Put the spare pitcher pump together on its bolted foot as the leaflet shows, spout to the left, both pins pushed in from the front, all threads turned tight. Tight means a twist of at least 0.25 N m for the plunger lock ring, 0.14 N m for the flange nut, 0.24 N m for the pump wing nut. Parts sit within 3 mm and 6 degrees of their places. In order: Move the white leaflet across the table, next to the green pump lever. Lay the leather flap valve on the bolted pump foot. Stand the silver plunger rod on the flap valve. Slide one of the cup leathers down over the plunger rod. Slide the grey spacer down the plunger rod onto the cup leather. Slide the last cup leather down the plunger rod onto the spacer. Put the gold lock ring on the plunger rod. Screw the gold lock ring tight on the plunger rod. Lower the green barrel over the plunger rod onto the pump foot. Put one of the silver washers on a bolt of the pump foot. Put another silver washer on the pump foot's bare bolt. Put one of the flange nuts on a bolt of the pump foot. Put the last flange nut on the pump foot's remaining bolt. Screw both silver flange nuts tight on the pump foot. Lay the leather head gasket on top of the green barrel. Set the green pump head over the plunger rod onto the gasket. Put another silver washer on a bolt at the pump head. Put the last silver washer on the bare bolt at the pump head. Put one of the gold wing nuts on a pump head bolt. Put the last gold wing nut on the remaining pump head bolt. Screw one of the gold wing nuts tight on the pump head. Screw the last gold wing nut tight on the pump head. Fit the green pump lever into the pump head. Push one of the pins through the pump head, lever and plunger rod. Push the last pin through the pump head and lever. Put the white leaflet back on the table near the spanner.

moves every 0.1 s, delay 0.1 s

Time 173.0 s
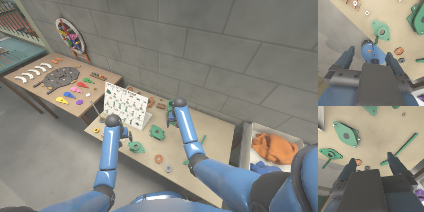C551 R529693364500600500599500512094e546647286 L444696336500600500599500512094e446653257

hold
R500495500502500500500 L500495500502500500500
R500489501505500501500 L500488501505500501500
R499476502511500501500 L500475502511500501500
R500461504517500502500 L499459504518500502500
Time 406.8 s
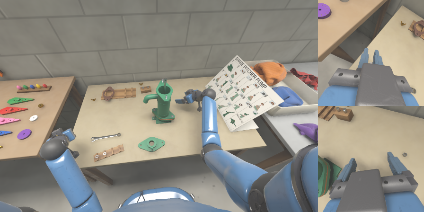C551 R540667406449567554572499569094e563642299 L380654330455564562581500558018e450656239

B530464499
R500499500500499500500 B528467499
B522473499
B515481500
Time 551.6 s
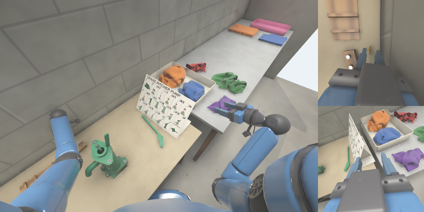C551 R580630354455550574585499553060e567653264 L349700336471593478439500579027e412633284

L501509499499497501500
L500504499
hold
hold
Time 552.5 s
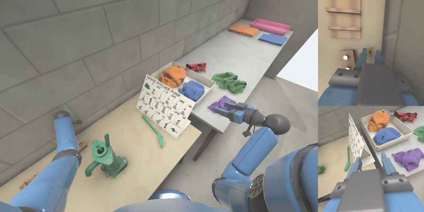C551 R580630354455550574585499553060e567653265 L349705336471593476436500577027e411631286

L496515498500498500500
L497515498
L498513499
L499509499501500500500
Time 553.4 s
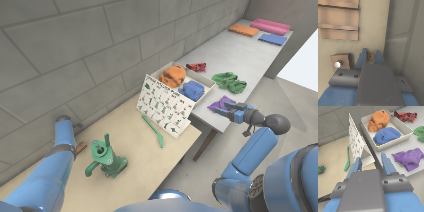C551 R580630354455550574585499553060e567653265 L347713335472593476435500576027e408627289

hold
L500499500500500500495
L500499500500500500495
L500500500500500500495
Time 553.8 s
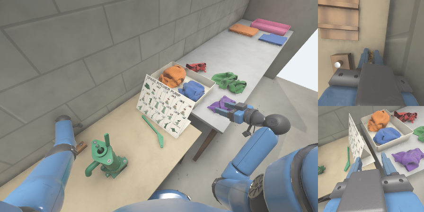C551 R580630354455550574585499553060e567653265 L347713335472593476435500576017e408627289

L500500500500500500495
hold
hold
L500500500500500500495
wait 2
L500497500
L500492500
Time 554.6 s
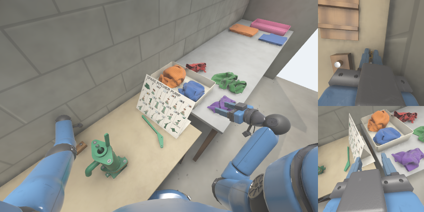C551 R580630354455550574585499553060e567653265 L347712335472593476435500576015e408627289

L500485500
L500479499500501500500
L498475500501507498500
L496473500503515497500
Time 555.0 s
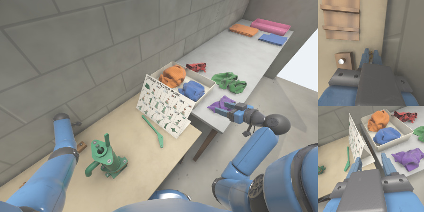C551 R580630354455550574585499553060e567653265 L347705335472593477436500577015e410632285

L496471499505522497500
L497471497505528498500
L499471495505530500500
L502470494505531502500
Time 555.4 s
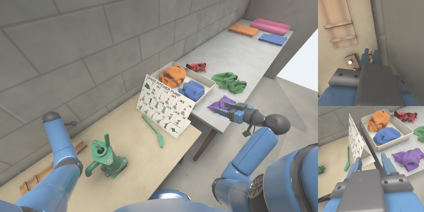C551 R580630354455550574585499553060e567653265 L346692334470595495468495595015e415641274

L507470493505531505500
L512470493505530508500
L520469495505529511500
L526469497505528514500
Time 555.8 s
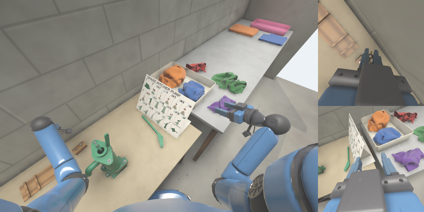C551 R580630354455550574585499553060e567653265 L350678331464591518515487598015e424649262

L531471498505527516500
L535471499505526517500
L537472499505526517500
L536474498505524517500
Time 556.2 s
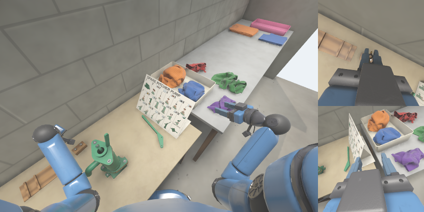C551 R580630354455550574585499553060e567653265 L362666330455581538551488585015e434653252

L531477497505520514500
L524481497504516511500
L517487499503512507500
L510493500502507504500
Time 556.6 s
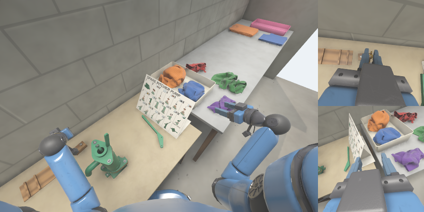C551 R580630354455550574585499553060e567653265 L377655329454567559578498563015e445656238

L504497500501503502500
hold
hold
B500500501
B497503509
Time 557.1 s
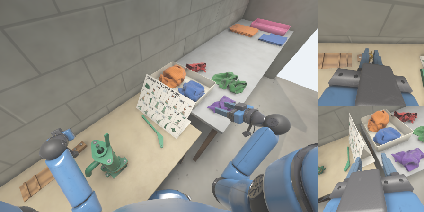C551 R580630354455550574585499553060e567653265 L379654329455565562581500559015e446656237

B493507525
B488512541
B484515554
L497500497501500500500 B481517562
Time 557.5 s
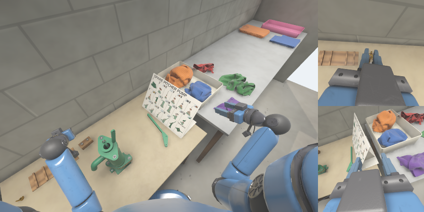C551 R580631354454550574585500553060e565653264 L379654329455565561581500559015e444656233

L499499498 B481517564
B482516560
B485514551
B489510539
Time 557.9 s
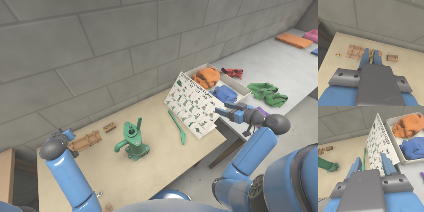C551 R581630354455550574585499553060e568653265 L379654329455564562581499559015e447656237

B494505523
B498503511
B498506515
B495511530
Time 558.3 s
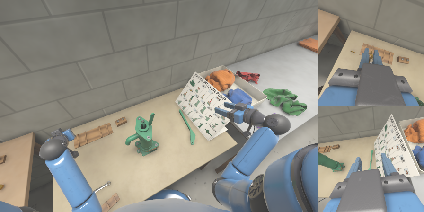C551 R580630354455550574585499553060e566653265 L379654329455564562581500559015e446656236

B492516545
B490520556
B488523563
B488523564
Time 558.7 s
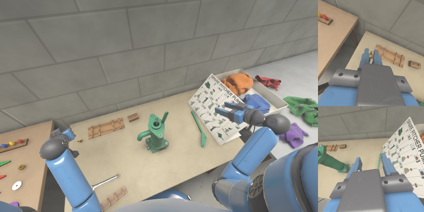C551 R580630354454550574585500553060e565653265 L379654329455564562581500559015e445656234

B490520558
B492516549
B494512535
B497506519
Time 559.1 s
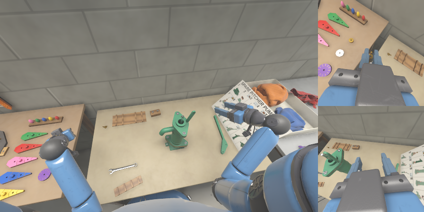C551 R580630354455550574585499553060e567653265 L379654329455564562581499559015e447656236

hold
hold
hold
hold
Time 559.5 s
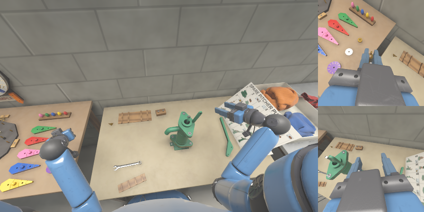C551 R580630354455550574585500553060e567653265 L379654329455564562581500559015e446656236

hold
hold
hold
hold
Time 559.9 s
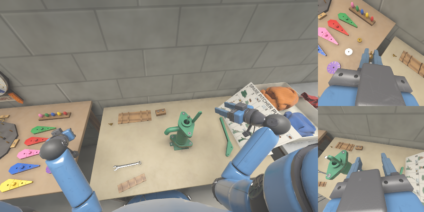C551 R580630354455550574585499553060e568653265 L379654329455564562581499559015e447656236

L502499501
L509499502499501500500
L518499505498503499500
L533499509496506497500
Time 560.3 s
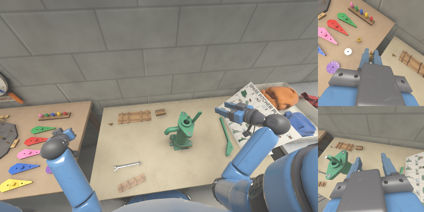C551 R580630354455550574585500553060e567653265 L381654329455565562581500559015e447656236

L548498513495508497500
L556498515494510497500
L560498516493510496500
L560497516493510496500
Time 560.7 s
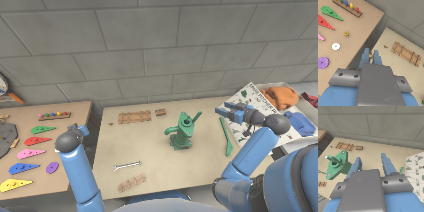C551 R580630354455550574585499553060e567653265 L400653335465571561587501549015e446656237

L559496517494510496500
L559496518494510496500
L560495518494510497500
L560495516494510497500
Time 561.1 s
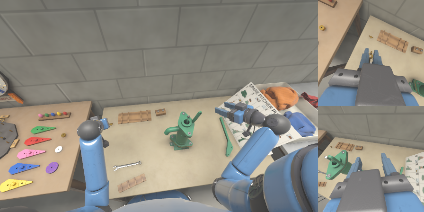C551 R580630354455550574585499553060e567653265 L430651343479579558594500534015e447655249

L560495515495509497500
L560495514495508498500
L561495512495508498500
L560495511496507499500
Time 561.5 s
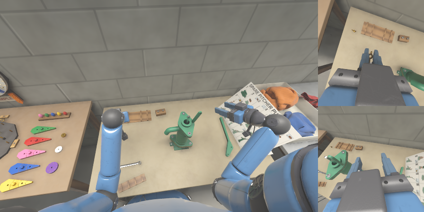C551 R580630354455550574585499553060e567653265 L457649350488584553598500522015e453652261

L560496511497506499500
L560495511497507499500
L560494510497507499500
L560492510497507499500
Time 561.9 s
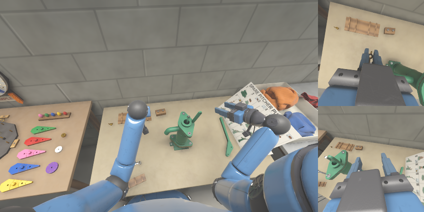C551 R580630354455550574585499553060e567653265 L480648354493586550599500513015e460649268

L560490510497508499500
L559487509497509499500
L558486507497509499500
L557485504497509499500
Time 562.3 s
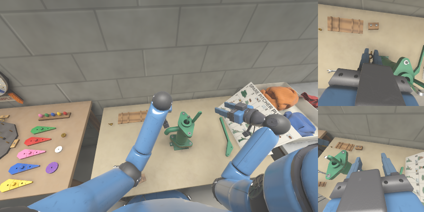C551 R580630354455550574585499553060e567653265 L510643359500589546600500500015e477638280

L554486501497508499500
L546490498496507499500
L536496496496506500500
L521502496497503501500
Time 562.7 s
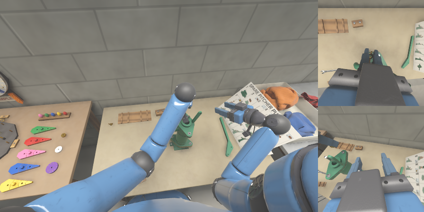C551 R580630354455550574585499553060e567653265 L530638359505591541599499490015e486631284

L509506497497501501500
L502504498
hold
hold
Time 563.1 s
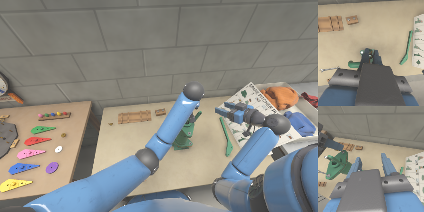C551 R580630354455550574585499553060e567653265 L536639358505593537599500487015e489628285

hold
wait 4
L499503500
L499505501
L499506501
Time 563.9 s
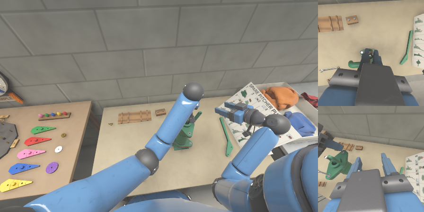C551 R580630354455550574585499553060e567653265 L536641358505593537599500487015e489629285

L499507501
L499506501
L500505500
L500504500
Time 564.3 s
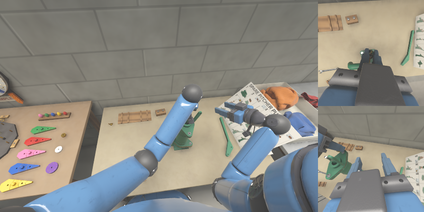C551 R580630354455550574585499553060e567653265 L536643358505593537599500487015e488630284

L500503500
L500502500
L500502500
hold
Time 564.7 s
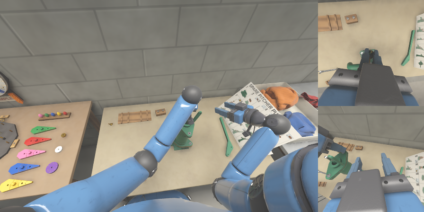C551 R580630354455550574585499553060e567653265 L536645358505593537599500487015e488630284

hold
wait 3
L500501500500505500500
L500501500500510500500
L501501500500518500500
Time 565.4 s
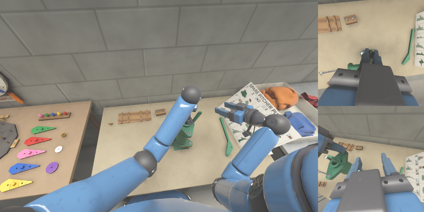C551 R580630354455550574585499553060e567653265 L536645358507593537598500482015e487630284

L501501500500525500500
L501501499500528500500
L501501499500529500500
L501501499500530501500
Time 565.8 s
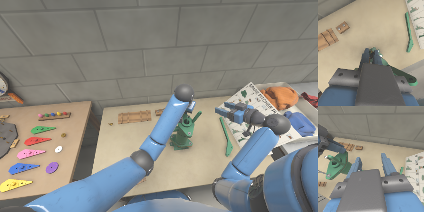C551 R580630354455550574585500553060e567653265 L537645358520593532585500447015e484632285

L501501499500530501500
L501501499500529500500
L500501499500527500500
L500501499500521501500
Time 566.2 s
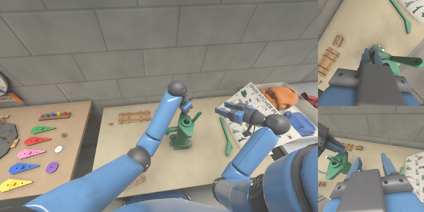C551 R580630354455550574585499553060e567653265 L538645357533593518549499413015e481631289

L499501500500513501500
L499501500500506500500
hold
hold
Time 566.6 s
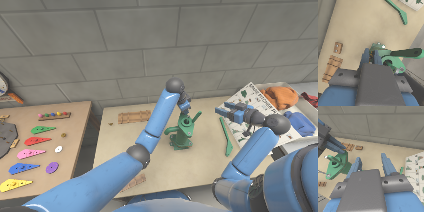C551 R580630354455550574585499553060e567653265 L538645357535593514538500408015e480630290

L499501501500500500510
L499501501500500500509
hold
hold
hold
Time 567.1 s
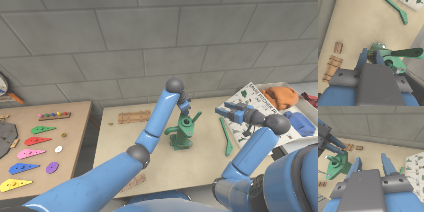C551 R580630354455550574585499553060e567653265 L538645357535593514538500408025e480630290

hold
hold
hold
hold
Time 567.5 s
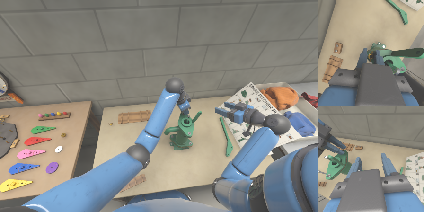C551 R580630354455550574585499553060e567653265 L538645357535593514538500408024e480630290

L497492499
L494484498
L490479500502498499500
L485479504503493499500
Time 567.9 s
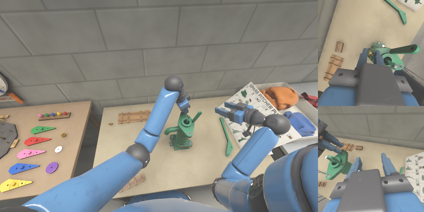C551 R580630354455550574585500553060e567653265 L535639357535592516539500408024e480629291

L471491509501484499500
L458506513499475499500
L451516513498470500500
L451518511498469501500
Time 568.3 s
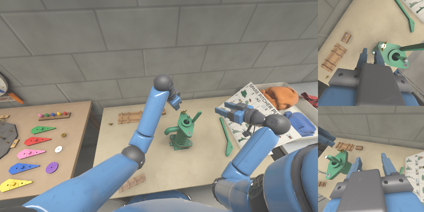C551 R580630354455550574585500553060e567653265 L521639361530592525564500423024e475632290

L453519509498469501500
L454520508498468501500
L453522507498468501500
L453524506499469501500
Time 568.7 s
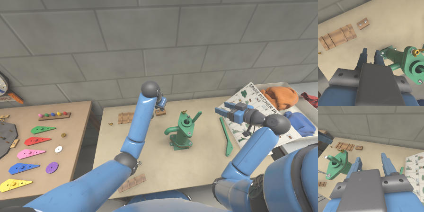C551 R580630354455550574585500553060e567653265 L500648365515593533593499462024e467638285

L454523507500470501500
L455522507501471501500
L462518506501476501500
L470514504501481501500
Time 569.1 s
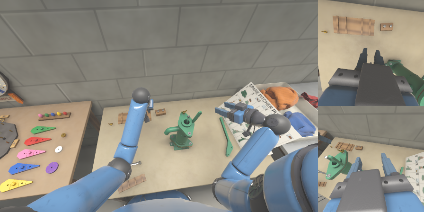C551 R580630354455550574585499553060e567653265 L480658368498593536600499507024e461643281

L480508503501487501500
L488505501501492501500
L494502500
L498501499500499500500
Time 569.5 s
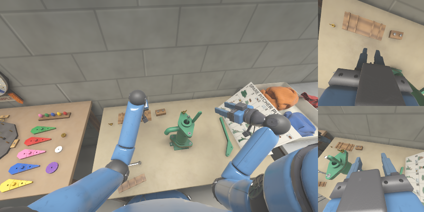C551 R580630354455550574585499553060e567653265 L472662369491593536597500524024e458644279

L500500500
hold
R500500500
R500505500e500505500 L500504500e500505500
R500513500e500513500 L500512500e500513500
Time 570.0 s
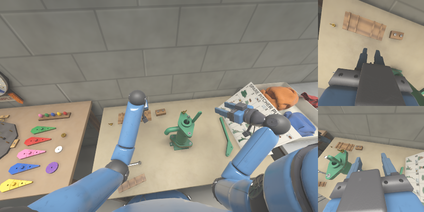C551 R580631354455550574585499553060e567653265 L472662369491593536597500525024e458644279

R500519500e500519499 L500520499e500519499
R500524500e498521498 L500525500e500521498
R500524500e498521498 L500524500e500521499
R500522500e499521499 L500521500e500521499
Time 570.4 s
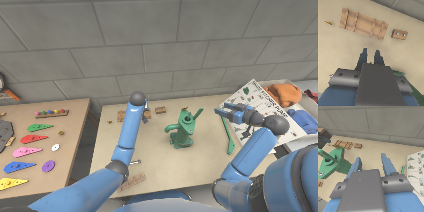C551 R580632354455550574585500553060e567652264 L472663369491593536597500525024e458643278

R500519499e500520500 L500519500e500520500
R500514499e502519503 L500514499e501519502
R500506500e503512504 L500506500e501512503
hold
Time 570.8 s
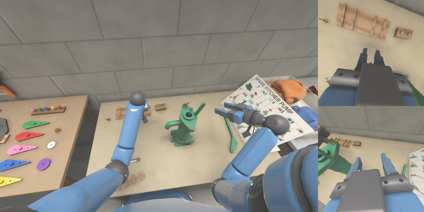C551 R580631354455550574585499553060e567652264 L472662369491593536597500525024e458643279

hold
hold
hold
L493503501500495500500
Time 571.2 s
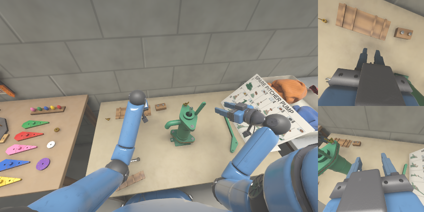C551 R580630354455550574585499553060e567653265 L472662369491593536597500525024e458644279

L485507504499490501500
L472512508499482501500
L461515510499474501500
L455517510499470501500
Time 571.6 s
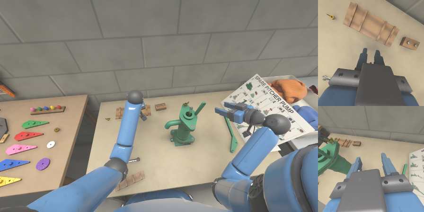C551 R580630354455550574585500553060e567653265 L460667372480593531586502550024e456643282

L454517509499469501500
L453518508500469501500
L453517508500469501503
L452517506500469501500
